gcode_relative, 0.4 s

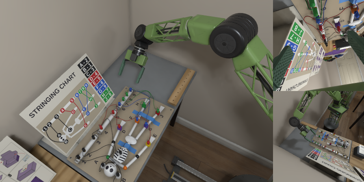R 983 286 172, -25 67 -70, -94 -35 0, 104. Base. Camera 400 695 979, 47 -38 -80, -62 -78 0

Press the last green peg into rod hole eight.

M2
